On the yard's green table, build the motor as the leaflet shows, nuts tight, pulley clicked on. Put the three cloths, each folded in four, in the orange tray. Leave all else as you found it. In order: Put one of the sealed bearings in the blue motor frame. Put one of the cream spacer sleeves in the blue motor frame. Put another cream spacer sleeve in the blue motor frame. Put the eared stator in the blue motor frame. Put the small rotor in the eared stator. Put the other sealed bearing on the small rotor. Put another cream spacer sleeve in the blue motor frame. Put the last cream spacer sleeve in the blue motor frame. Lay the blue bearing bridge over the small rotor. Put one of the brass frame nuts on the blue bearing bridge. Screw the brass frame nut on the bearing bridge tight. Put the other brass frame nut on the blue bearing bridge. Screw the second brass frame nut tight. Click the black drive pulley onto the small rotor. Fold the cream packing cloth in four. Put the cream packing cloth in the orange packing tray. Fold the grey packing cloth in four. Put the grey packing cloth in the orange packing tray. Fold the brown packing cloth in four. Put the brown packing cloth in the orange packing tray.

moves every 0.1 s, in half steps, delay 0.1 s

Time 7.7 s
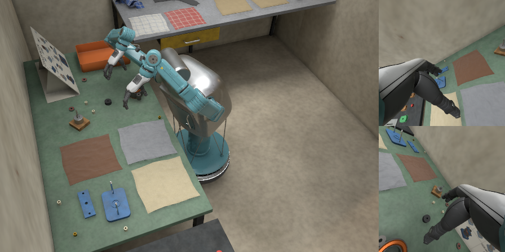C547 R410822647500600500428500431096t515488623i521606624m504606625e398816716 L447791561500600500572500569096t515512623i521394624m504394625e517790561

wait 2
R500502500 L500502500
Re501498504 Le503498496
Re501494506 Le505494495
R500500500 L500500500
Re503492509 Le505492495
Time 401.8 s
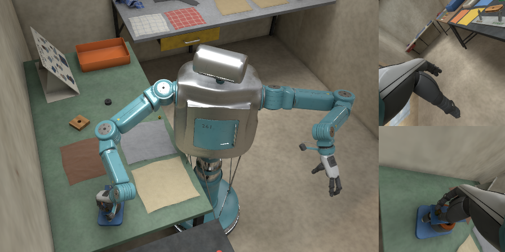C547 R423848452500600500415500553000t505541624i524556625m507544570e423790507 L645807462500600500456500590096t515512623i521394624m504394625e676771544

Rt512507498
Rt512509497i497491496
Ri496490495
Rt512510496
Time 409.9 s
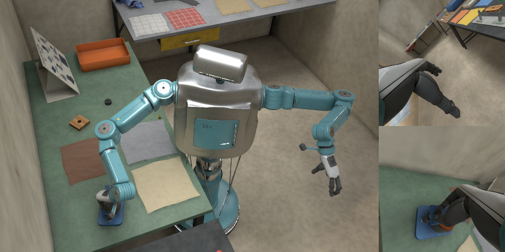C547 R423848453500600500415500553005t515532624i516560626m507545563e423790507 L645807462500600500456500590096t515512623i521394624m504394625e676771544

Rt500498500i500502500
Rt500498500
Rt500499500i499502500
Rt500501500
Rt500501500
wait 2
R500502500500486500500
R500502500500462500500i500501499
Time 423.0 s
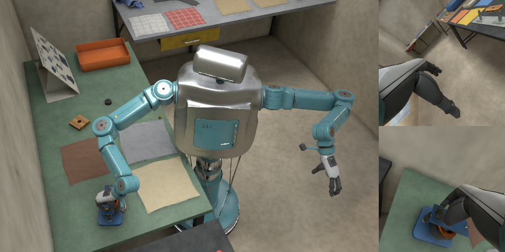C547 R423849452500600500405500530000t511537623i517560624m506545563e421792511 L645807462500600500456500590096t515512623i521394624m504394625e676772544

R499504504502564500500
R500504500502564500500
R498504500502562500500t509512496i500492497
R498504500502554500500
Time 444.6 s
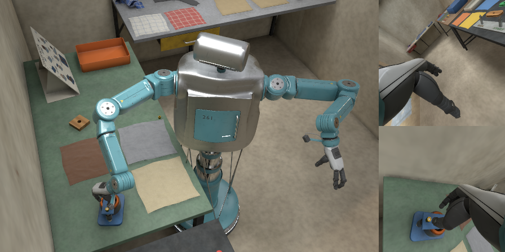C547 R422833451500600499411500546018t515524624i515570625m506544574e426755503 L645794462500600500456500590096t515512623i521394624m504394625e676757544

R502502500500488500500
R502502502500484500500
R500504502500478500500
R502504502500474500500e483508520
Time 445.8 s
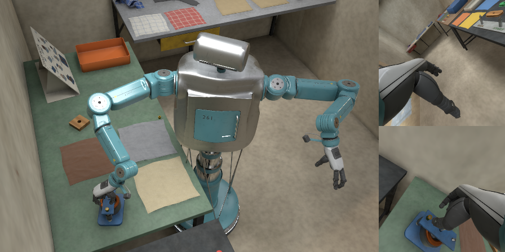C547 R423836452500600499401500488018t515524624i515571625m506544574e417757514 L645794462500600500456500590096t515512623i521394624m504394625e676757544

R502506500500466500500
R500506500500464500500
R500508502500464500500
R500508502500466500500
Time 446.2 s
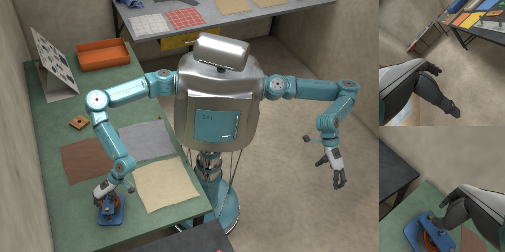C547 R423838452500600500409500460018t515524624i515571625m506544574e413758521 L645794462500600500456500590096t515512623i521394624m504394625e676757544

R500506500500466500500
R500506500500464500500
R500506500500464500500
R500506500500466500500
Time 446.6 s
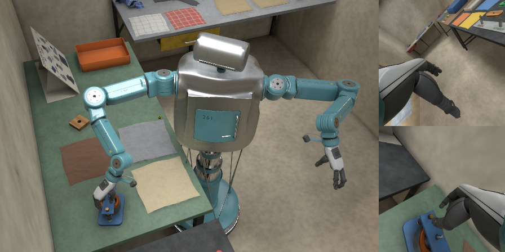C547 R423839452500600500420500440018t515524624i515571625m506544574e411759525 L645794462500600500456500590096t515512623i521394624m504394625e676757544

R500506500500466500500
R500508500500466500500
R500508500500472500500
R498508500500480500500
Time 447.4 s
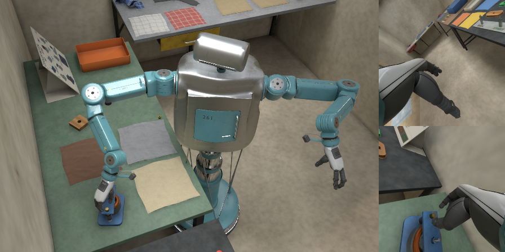C547 R423842452500600500443500418018t515524624i515571625m506544574e409760532 L645794462500600500456500590096t515512623i521394624m504394625e676757544

R500504502500500500500
hold
hold
hold
R500506500t500503500i500496500
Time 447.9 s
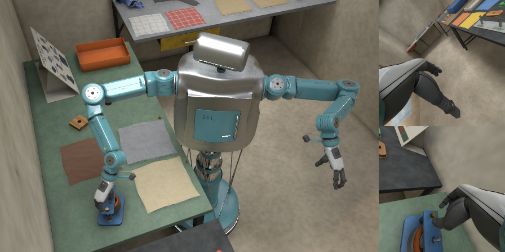C547 R423842452500600500443500418018t515524624i515571625m506544574e409761532 L645794462500600500456500590096t515512623i521394624m504394625e676757544

R500512500
R500516500t500500501i500499500e500510500
R500520500t500504499i500496499m500500499e500512500
R500520500t500501500i500499500m500499500e503514494
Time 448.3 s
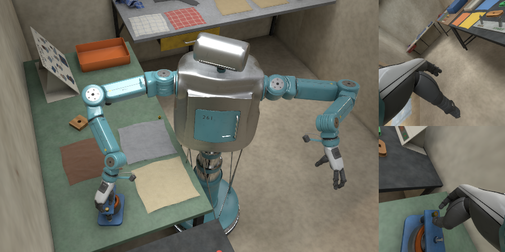C547 R423845452500600500443500418015t515525624i516568625m506544574e409762531 L645794462500600500456500590096t515512623i521394624m504394625e676757544

R500518498t500503499i500497499e503508492
R500514500t501506499i501494499m500500498
R500510500t500500501i500500501m500501500
Rt500501500i500499500
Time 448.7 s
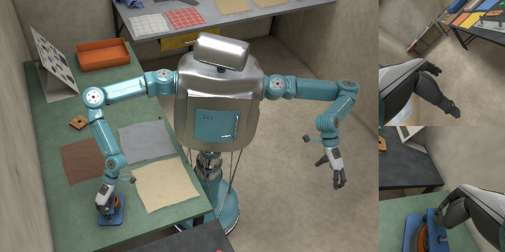C547 R423849452500600500443500418008t516531624i516563625m506543573e409764530 L645794462500600500456500590096t515512623i521394624m504394625e676757544

Rt499497501i499503501
Rm500500501
hold
Rt500502500i500498500
Rt500505500i500495500
Ri500495500
Rt500505500i500494500
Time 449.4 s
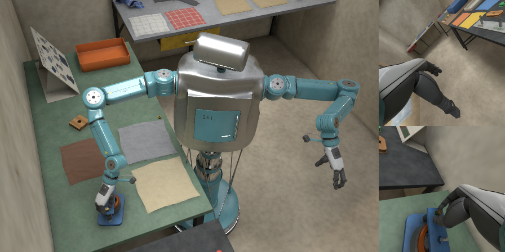C547 R423849452500600500443500418008t515531624i515563626m506544574e409764530 L645794462500600500456500590096t515512623i521394624m504394625e676757544

Rt500504500i501494500
Rt500504500i501494500
Rt500501500i500497499
Rt501514495i502484494m500500498
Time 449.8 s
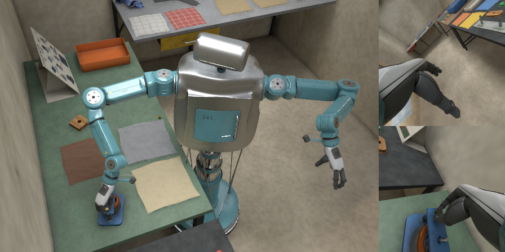C547 R423848452500600500443500418003t515534625i516560626m506544574e409764530 L645794462500600500456500590096t515512623i521394624m504394625e676757544

Rt503527488i505471486m500500497
Rt505536481i508464479
Rm500500497
Ri507463479m500500497
Ri508464479m500500497
Rm500500497
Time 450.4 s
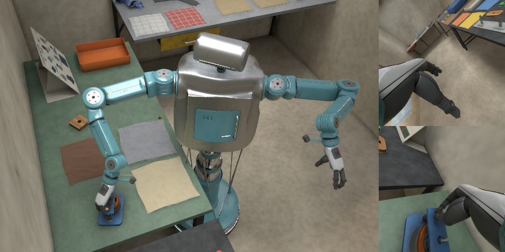C547 R423849452500600500443500418000t516537624i516558626m506544570e409764530 L645794462500600500456500590096t515512623i521394624m504394625e676757544

hold
Rm500500497
R500500500500506500500
R500500500500512500500m500500497
R500500500500518500500
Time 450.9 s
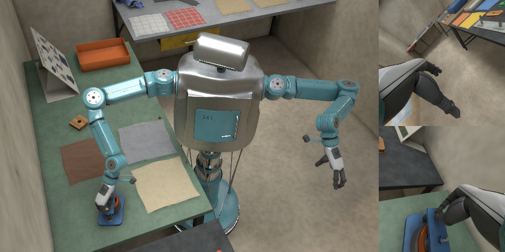C547 R423849452500600500440500420000t515537624i516558625m506544566e410764529 L645794462500600500456500590096t515512623i521394624m504394625e676757544

R500500500500522500500m500500497
R500500500500526500500
R500500502500528500500
R500500502500530500500
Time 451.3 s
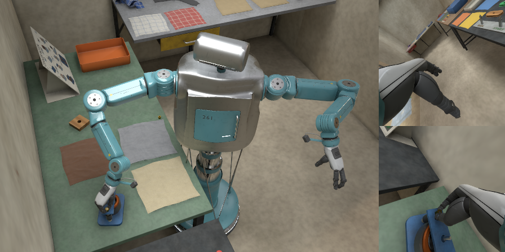C547 R423849452500600499428500430000t513537624i516558625m506544563e411764527 L645794462500600500456500590096t515512623i521394624m504394625e676757544

R500500502502532500500
R500500502502534500500
R500500502500532500500t510535482m500501500e512500476
R499500504500524500500
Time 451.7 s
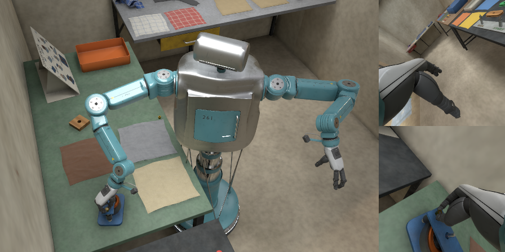C547 R423849452500600499413499451000t509537623i516557625m506544563e414765521 L645794462500600500456500590096t515512623i521394624m504394625e676757544

R499500504502518500500t513535482
R499500504502514498500
R499500506502514498500
R499500506500514500500t515535482i507465480
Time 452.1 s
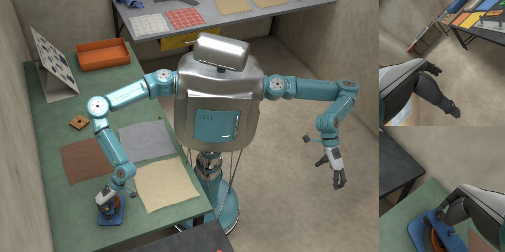C547 R423849452500600500408500460000t509537623i517557625m506545563e415765519 L645794462500600500456500590096t515512623i521394624m504394625e676757544

R500500502500500500500
hold
Rt517535481
hold
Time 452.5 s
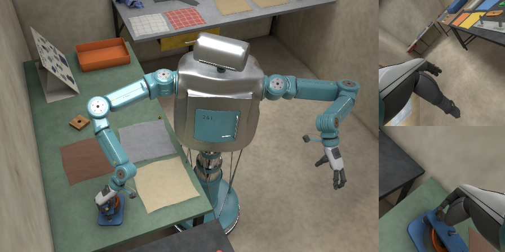C547 R423849452500600499408500461000t508537623i517557625m506545563e415766518 L645794462500600500456500590096t515512623i521394624m504394625e676757544

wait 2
Rt518544472i509459472
Rt519545470i510457470
Rt519546469
R500498502500506500500t520545469
R500498502500512500500
R500500500502514500500
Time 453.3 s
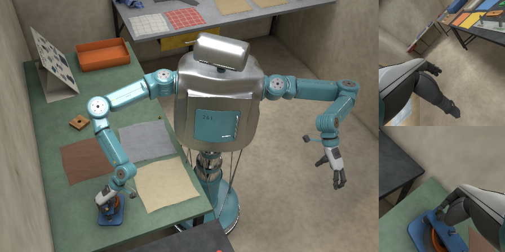C547 R423849452500600499407500464000t509538623i517557625m506545563e415766518 L645794462500600500456500590096t515512623i521394624m504394625e676757544

R500498500502514498500
R500498502500516498500
R500500502500516500500t522545469i511457469
R500500502500516500500
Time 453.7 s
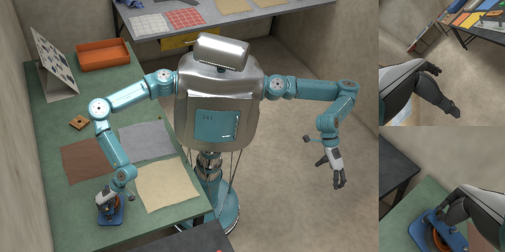C547 R423849452500600499404500473000t508538623i517557625m506545563e417767516 L645794462500600500456500590096t515512623i521394624m504394625e676757544

R500498502500514500500
R500498502502512500500
R500498502502508498500
R500498502500506498500t523546468i511458470
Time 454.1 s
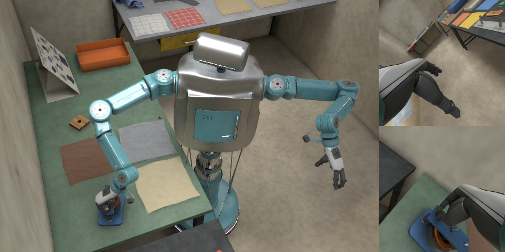C547 R423849452500600499402500482000t508538623i517557625m506545563e418767514 L645794462500600500456500590096t515512623i521394624m504394625e676757544

R500498502500506500500
R500498502500506500500
R500498502500506500500
R500498502502510500500
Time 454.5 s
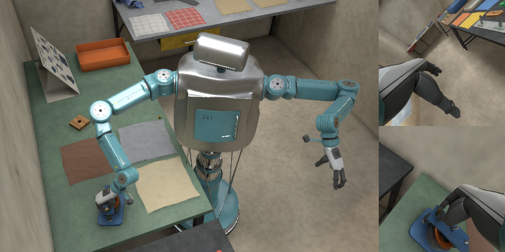C547 R423849452500600499401500485000t508538623i517557625m506545563e418767514 L645794462500600500456500590096t515512623i521394624m504394625e676757544

R500498502502514500500
R500498502500514498500
R500498502500514498500
R500498502500516500500
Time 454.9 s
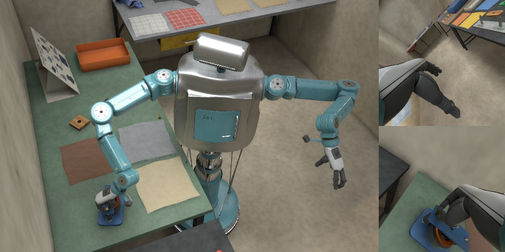C547 R423849452500600499400500492000t508538623i517557625m506545563e419768512 L645794462500600500456500590096t515512623i521394624m504394625e676757544

R500498502500516500500
hold
hold
R500498502500508500500
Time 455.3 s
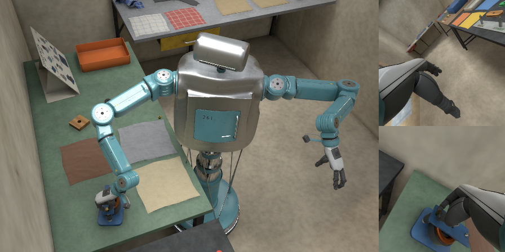C547 R423849452500600499400500501000t508538623i517557625m506545563e420768511 L645794462500600500456500590096t515512623i521394624m504394625e676757544

R500498502500514500500
R500498502502516498500e508496489
R500498502502516498500
R500498502500516500500
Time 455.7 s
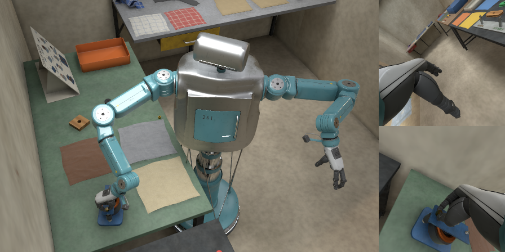C547 R423849452500600499400500509000t508537623i517557625m506545563e422768509 L645794462500600500456500590096t515512623i521394624m504394625e676757544

R502498502500516500500
R502498502500516500500
R500498502500516498500
R500498502500516498500
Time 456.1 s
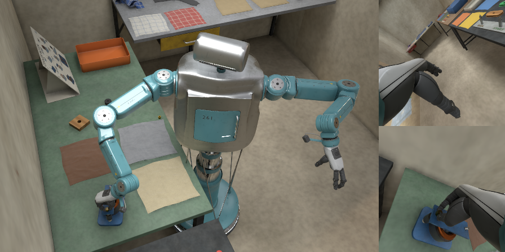C547 R423849452500600499402500519000t508538623i517557625m506545563e423769508 L645794462500600500456500590096t515512623i521394624m504394625e676757544

R502498502500516500500
R502498502502516500500
R501498504502516498500
R501498504500516498500
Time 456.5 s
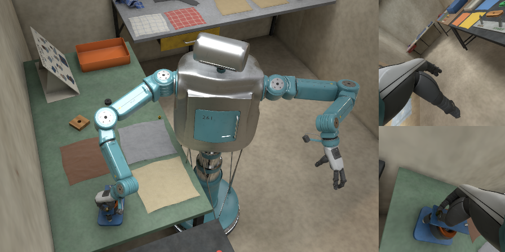C547 R423849451500600499404500529000t506538622i517556625m506545563e424770506 L645794462500600500456500590096t515512623i521394624m504394625e676757544

R501498504500516500500
R501498504500516500500
R501498504500516498500
R501498504502516498500
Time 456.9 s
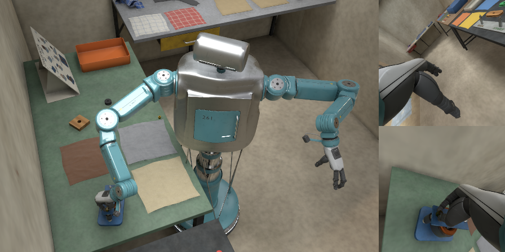C547 R423849451500600499408500540000t505538622i517555624m506545563e426771504 L645794462500600500456500590096t515512623i521394624m504394625e676757544

R503498505502516498500i510460472
R503498505500516500500
R503498505500514500500
R503498505500510498500
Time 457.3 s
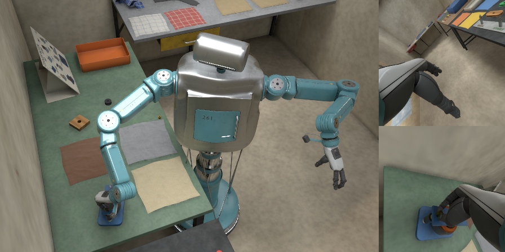C547 R422849451500600499412500548000t504539622i518554624m506545563e427771503 L645794462500600500456500590096t515512623i521394624m504394625e676757544

hold
hold
R502498502500500500500
hold
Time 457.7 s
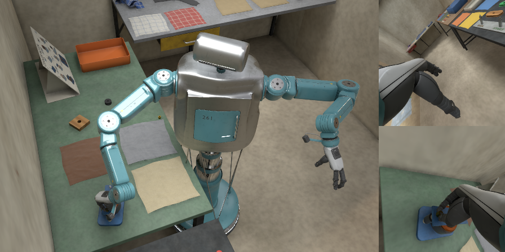C547 R422849451500600499414500551000t503539622i518554624m506545563e427772503 L645794462500600500456500590096t515512623i521394624m504394625e676757544

R502498502500500500500
hold
R500500500500500500500
hold
hold
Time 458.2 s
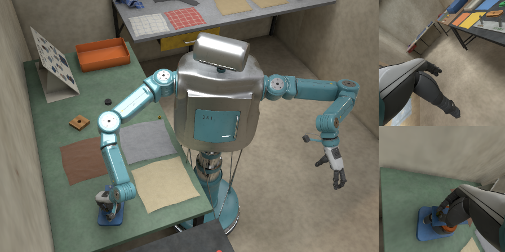C547 R422849451498600498414499550000t503539622i518554624m506545563e428772503 L645794462500600500456500590096t515512623i521394624m504394625e676757544

hold
R502498502503492496500t520534483i505470483
R503496505503480496500t507511497i501491496
R505496507502470498500t500499500i500501500
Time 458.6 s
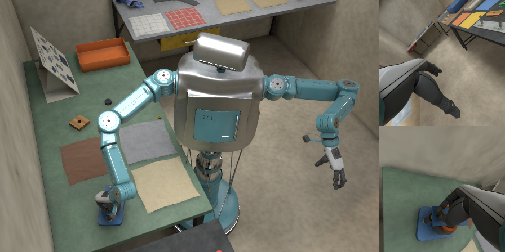C547 R422849451500600499410500544000t503538622i518554624m506545563e426771504 L645794462500600500456500590096t515512623i521394624m504394625e676757544

R507496507500464498500t500499500i500501500
R505496507500462498500t500499499i500501499
R505496507500462500500t500498500i499500499
R504492503500462500500t502492500i499504499m500499502
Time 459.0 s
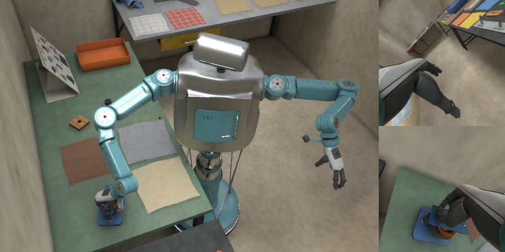C547 R423848453500600500402500519001t503536622i518559625m506545563e422769509 L645794462500600500456500590096t515512623i521394624m504394625e676757544

R504486499500462500500t507487502i498512500m500499506
R502480500500464500500t509489502i498514500m500499507
R500478500500466500500t508493502i498510501m500499507e479482527
R498480500500472500500t505497501i499501500m500500506e485480520
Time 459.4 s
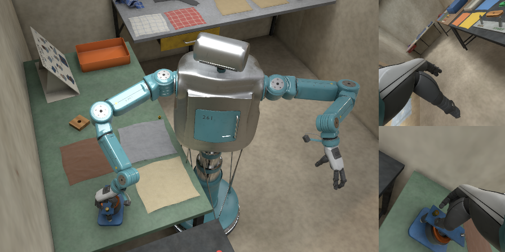C547 R423845453500600500400500496018t511525624i515572625m506544569e419768513 L645794462500600500456500590096t515512623i521394624m504394625e676757544

R500480500500480500500
R500488500500488500500t502500500i500497500
hold
hold
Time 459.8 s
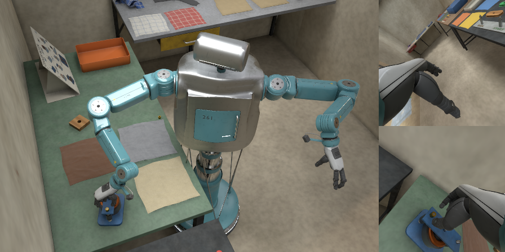C547 R423842453500600500402500483019t514523624i515571625m507544574e416765516 L645794462500600500456500590096t515512623i521394624m504394625e676757544

R500492500500498500500
R500484500500494500500
R502474502500490500500
R506468503500486500500
